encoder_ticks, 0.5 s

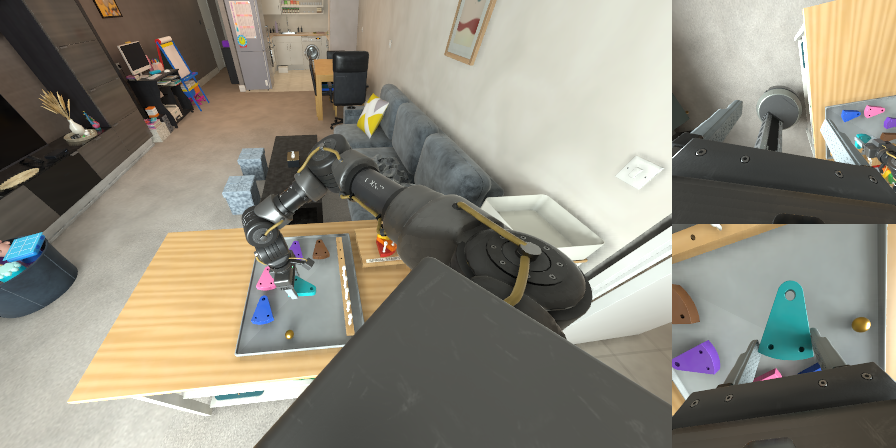R joints 85 22 -120 93 -67 -3 -67, 475 -231 87, -11 -13 -99, -75 66 -1, 67. L joints 137 40 -125 120 -71 29 -170, 451 301 429, 0 -1 -100, 44 -90 0, 110. Torso joints 917. Base. Head -45 45. Camera 108 -56 756, 50 -50 -71, -71 -71 0
3013,2297,677,3107,1286,2012,1284,67,3608,2503,630,3411,1239,2380,116,110,917,0,0,2048,1537,2559

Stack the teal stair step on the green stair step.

3113,2543,701,3185,1225,2093,1423,51,3608,2502,630,3412,1239,2380,118,110,917,0,0,2048,1537,2559
